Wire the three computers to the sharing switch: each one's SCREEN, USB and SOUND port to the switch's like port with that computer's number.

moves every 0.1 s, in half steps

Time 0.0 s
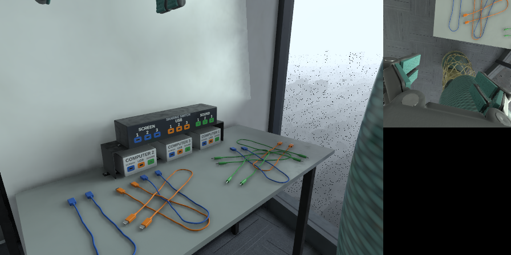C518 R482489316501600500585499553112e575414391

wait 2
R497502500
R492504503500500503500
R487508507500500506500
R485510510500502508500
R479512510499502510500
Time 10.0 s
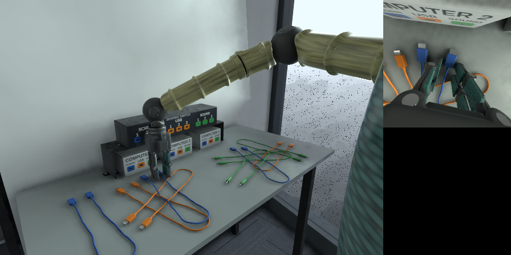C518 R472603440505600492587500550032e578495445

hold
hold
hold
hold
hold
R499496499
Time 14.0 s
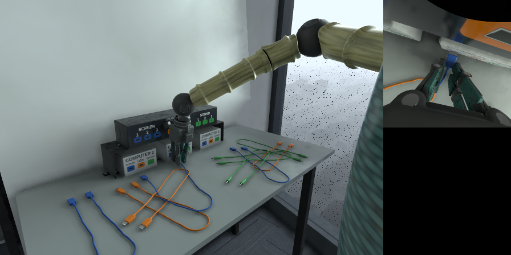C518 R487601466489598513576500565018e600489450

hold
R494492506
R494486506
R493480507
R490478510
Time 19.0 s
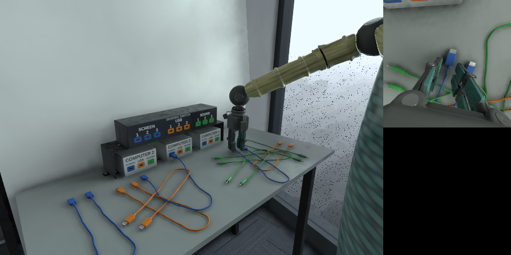C518 R550602493499600503594500535032e650489450

R500528500
R501514499
hold
hold
hold
hold
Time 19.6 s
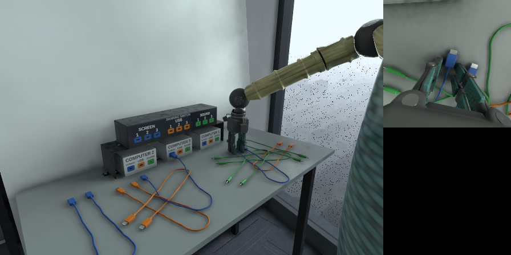C518 R550604493499600503594500535032e649490451

R499506499501500501468
hold
hold
R499506499
R499496499e506506500
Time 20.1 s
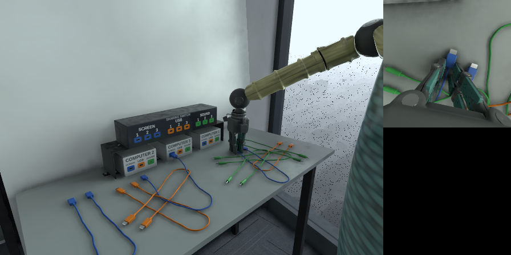C518 R550604493499600503593499536018e649490450

R499476499e511496497
R489450497501494501500e508482494
R472430492506486503500e501470493
R456438488509482503500e487472496
R449460490509478503500e477480500
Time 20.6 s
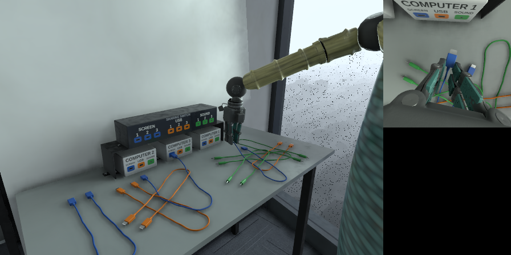C518 R543590492496600508589500546018e650485449

R449488490509478503500e472492503
R449506490509478506500e473502505
R450524491507478507500e470512508
R453542494507480507500e468522510
R458546501507486504500e465526510
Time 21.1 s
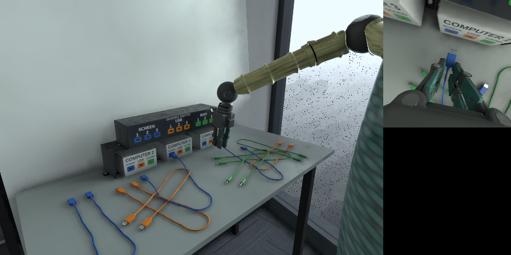C518 R530596490490599513578500562018e641487451

R466534512506492503500
R476516513
R490504507
hold
hold
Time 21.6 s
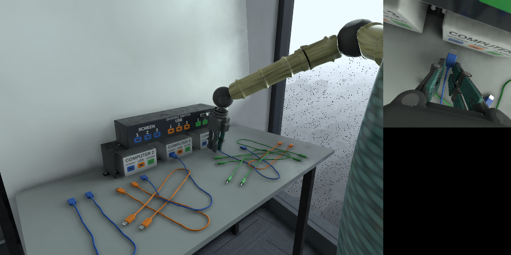C518 R526600492489598514577499564018e636490452

hold
hold
R500500497500498500500
hold
hold
hold
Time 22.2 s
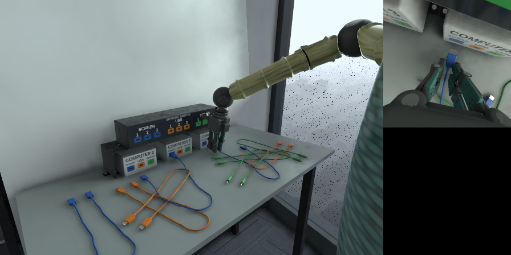C518 R526600492489598514576499565018e636490452

R492500509
R485500516
R483500514
R487500513
R490500510
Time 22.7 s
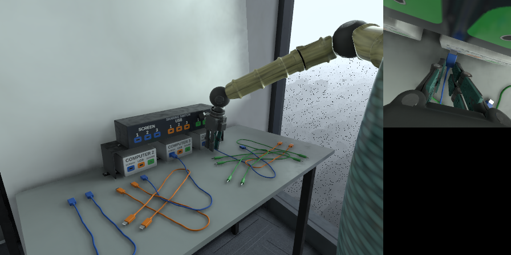C518 R523600496489598514576500565018e632490453

R493500507
R494500506
hold
R497500506501500501500
hold
hold
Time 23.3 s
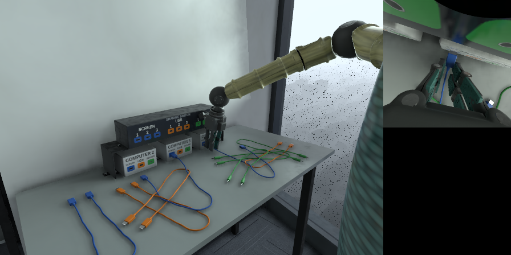C518 R522600496489598514576500565018e631491453

R493494507
R490488510
R486488517e493506502
R482492522
R485496519
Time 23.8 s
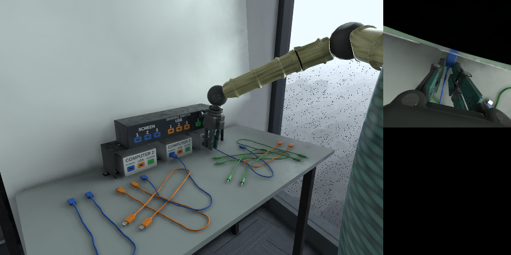C518 R521599497490599512576500565018e630492453

R486498517
R492498511
R496498507
R497498506
hold
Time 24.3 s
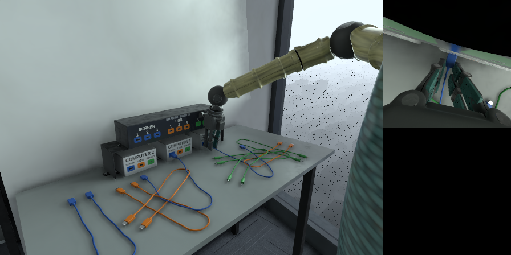C518 R521599497489599513576500565018e630491453

R496496504
hold
hold
R497496503501500501514
R500494500
R506482494
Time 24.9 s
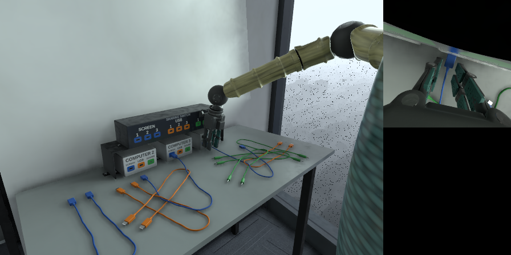C518 R522599497489598513576500565032e631491453

R511466489
R524458487500504500500e531480494
R535460492497508497500e541482492
R540476499496510496500e534488494
R541488506496514496500e530492495
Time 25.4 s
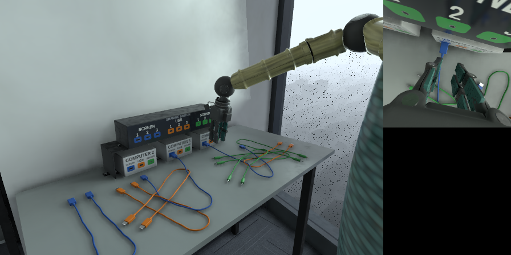C518 R530590496491599513580500560032e639486451

R554496508493518496500e535498495
R565496510491520494500e539498494
R562498510491518494500e537500494
R551500510493516496500e530502495
R548504508493516496500
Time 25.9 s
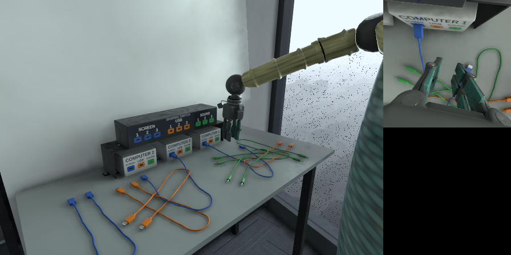C518 R546590498496600506589500545032e649486450

R551506508493516496500
R560518510493518496500
R562532510493520496500e534520497
R551534508494516497500
R534528505496510499500
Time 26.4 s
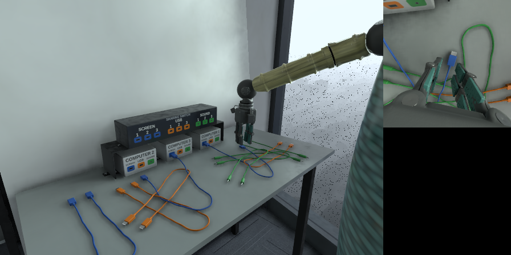C518 R561596501500600500595500531032e657489448

R514512503
R503502500499502499500
hold
hold
hold
R499514499500496500494
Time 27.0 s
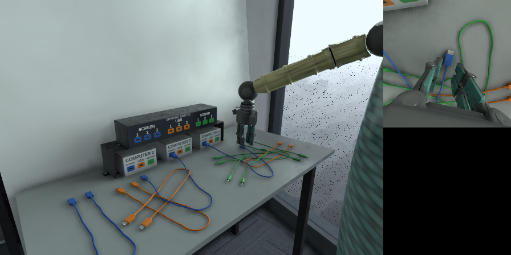C518 R562597501500600499596500529032e658490448

R497530500503494500500
R497534500
R499528499
R501514499
hold
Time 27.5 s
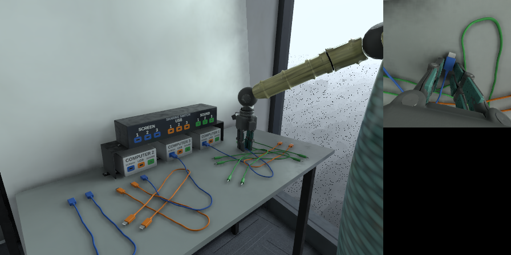C518 R562604501500600501595500532026e656492449

hold
hold
R499504499
hold
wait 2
R499504499500500500490
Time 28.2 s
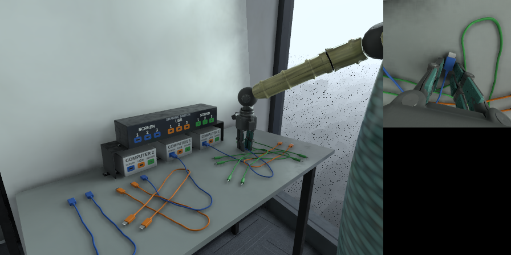C518 R561604501500600500595500532026e656492449

R499504499500500500490
R499504499500500500476
hold
hold
hold
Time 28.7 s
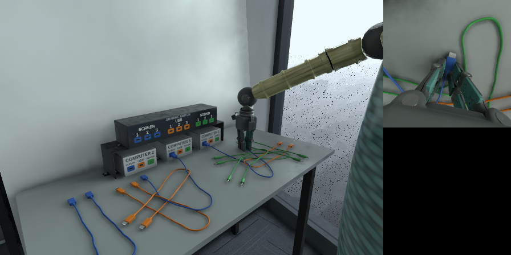C518 R561604501501600500595499532018e655492449

R500494500e510506498
R500474500e513496496
R504452510501506501500
R510440527501516501500
R519446552501530501500
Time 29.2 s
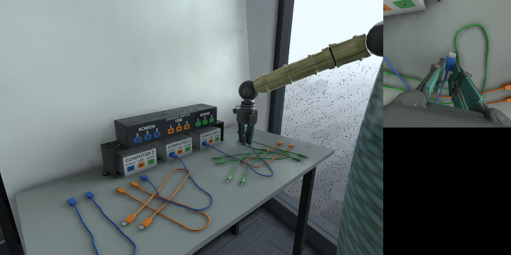C518 R563595504500600501596500526018e658489448

R530460579503544500500e499492499
R536478596506552500500e487502504
R537492600506554500500e479508507
R534504594506552500500e472512509
R531518586507548498500e466520512
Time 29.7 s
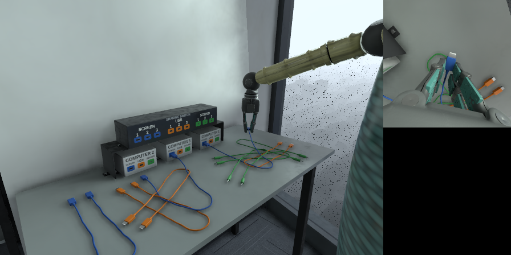C518 R572590529501600504598500480018e654490449

R524536568507538498500
R516550546504526499500
R510550527504516499500
R503540511503508500500
R500524500
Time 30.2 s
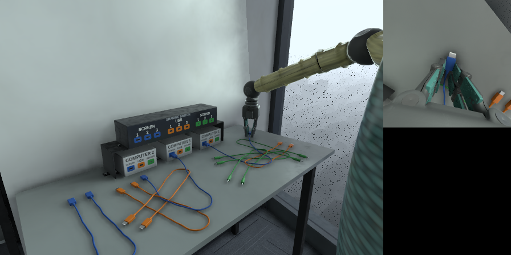C518 R577601541503600507591500458018e647497452

R499510499
R499502499
hold
hold
hold
R499498499500500500514
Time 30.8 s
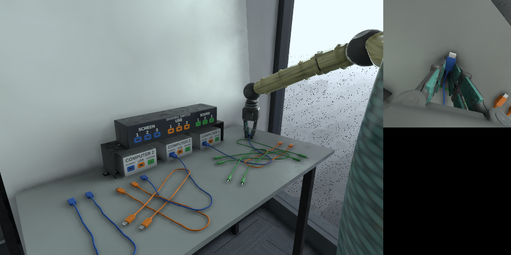C518 R576603541503600507591500458018e646497452

hold
hold
hold
R500488497
R500468497e510492498
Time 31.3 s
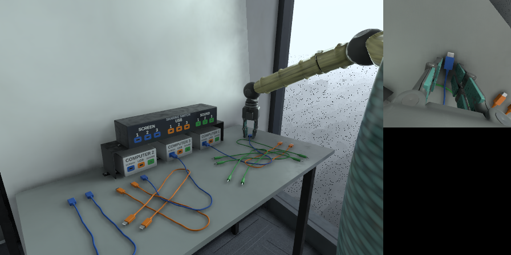C518 R576601540503600507591500458032e646497452

R494454492500494500500
R488450480500484500500
R481456468500472500500
R475468454500460500500
R469478445499450499500e522484491
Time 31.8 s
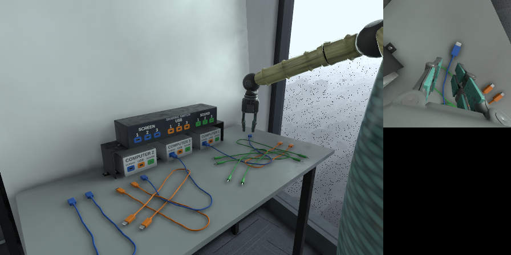C518 R572591532501600507598500483032e652491450

R465486438499446499500e520492494
R462492436499444499500e520496494
R464498434499442499500
R462498436499440499500
R461498434497442500500
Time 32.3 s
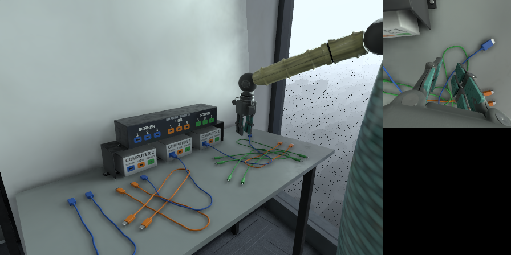C518 R562589515498600506593499537032e656488449

R462498433497442500500e507502498
R464500434499442499500e506506500
R465502436499442499500e500502500
R464500434499442499500e497498500
R462498433500442500500e493498502
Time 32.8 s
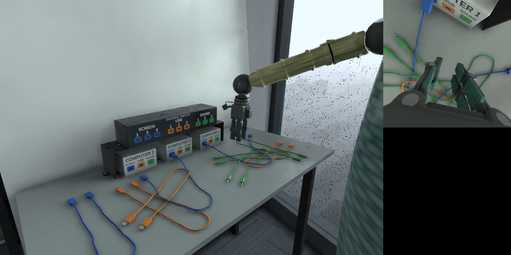C518 R552589496497600503559499581032e656488448

R464498434500442500500e493498502
R464500434499442499500e489500503
R464500434499442499500e486498503
R462500436499444499500e482500505
R464504434500444497500e479500505
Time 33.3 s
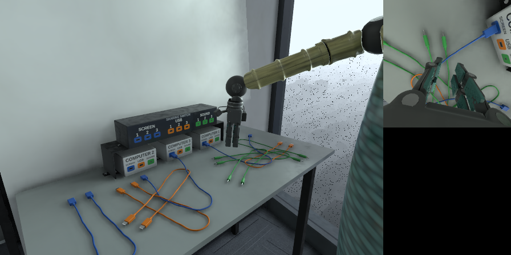C518 R542590479496600501507500600032e653488449

R465514438500446497500e475504506
R469526445500452500500e473512508
R475532457500460500500e476514507
R482530466500472500500e480514506
R488520480500484500500
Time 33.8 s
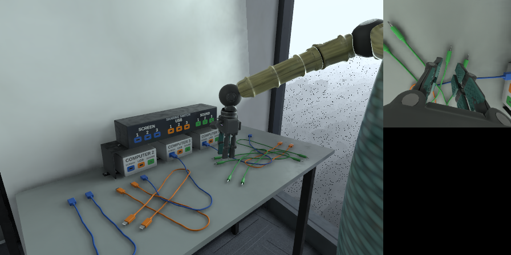C518 R535597466497600500470499595032e646490451

R496510490
R500502497500498500500
hold
R500498500
hold
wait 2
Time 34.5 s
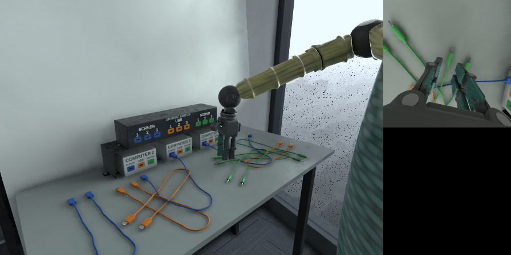C518 R535597466497600500468500595032e645490451

R501516501500496500493
R503530503497492500500
R501534501497494500500
R499526501500498500500
R500514500
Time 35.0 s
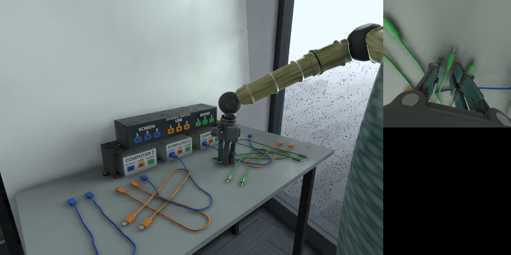C518 R535604467497600498464501593025e644493452

hold
hold
hold
hold
R499506499501500501475
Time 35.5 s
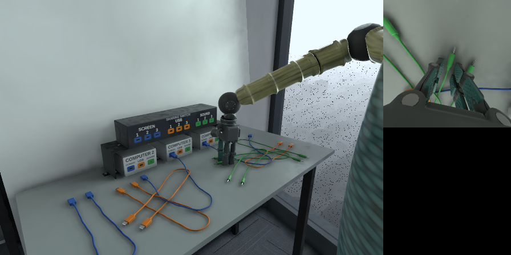C518 R535604466498600498464501593025e643493452

hold
hold
R500504500
hold
hold
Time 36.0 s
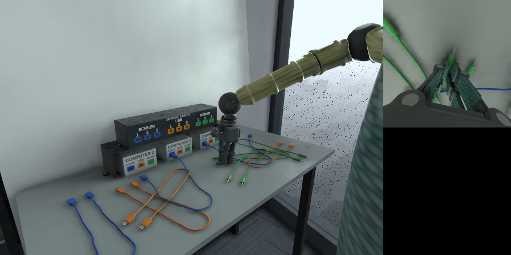C518 R535604466497600499464500593010e644493452

R500494500e506504500
R500474500e511492497
R501458504500504500500e513484496
R504452513499514501500
R506458525499526501500
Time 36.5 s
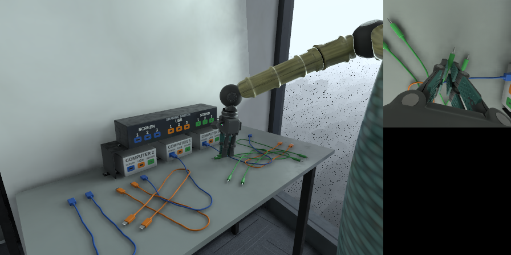C518 R536595469496600499471500596010e647491451

R509466537499536504500
R513474544499544504500e525494494
R516476552500552506500e524502495
R516484555500556506500
R516492555502556507500
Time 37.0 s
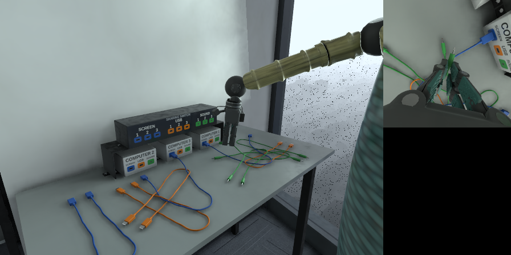C518 R540589482491600501518500598010e652489450

R516498555502556507500
R518500553502556507500e510502498
R516508552503554506500e506506500
R515518548504548504500e497510503
R511532544504544504500
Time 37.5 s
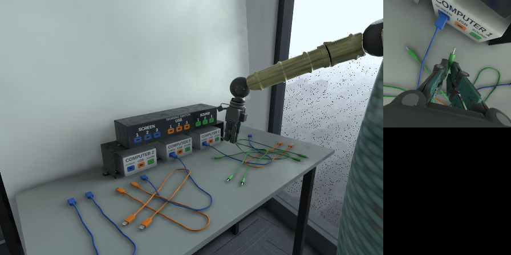C518 R544592497489599509563500578010e654490449

R508544538503538503500
R502542535503528503500
R491528533501516501500
R488514521501506501500
R492504509503502500500
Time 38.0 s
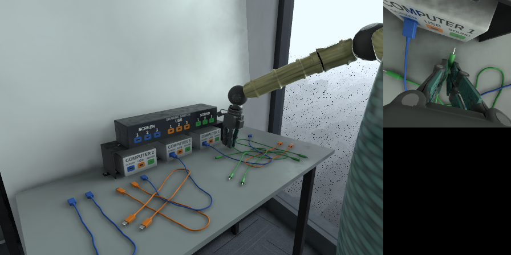C518 R544601505489599512576500565010e649493451

hold
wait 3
R499498499
hold
hold
hold
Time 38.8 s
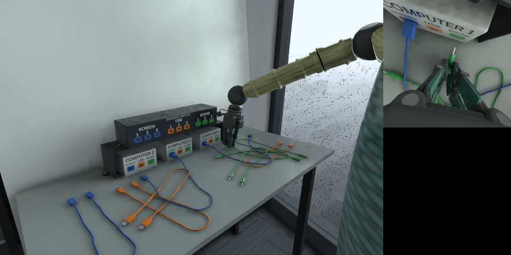C518 R543601505489599513576500564010e648493451

R490498507500498500500
R482498513e485510504
R482498513
R486500512
R490498510
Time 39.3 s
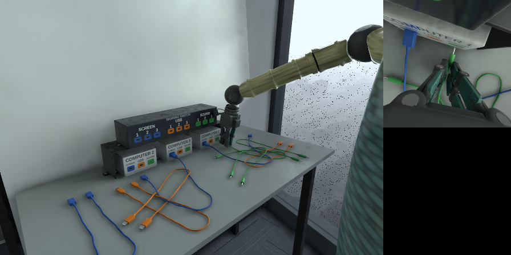C518 R540600508489599513576500565010e645494452

R492498509
hold
hold
hold
R493492507
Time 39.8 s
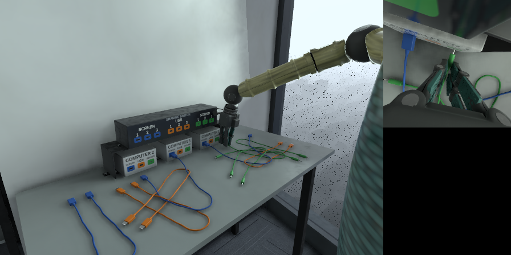C518 R539600509489599513576500565010e644494452

R487484513
R482484519
R482492519
R485496516
R490498510
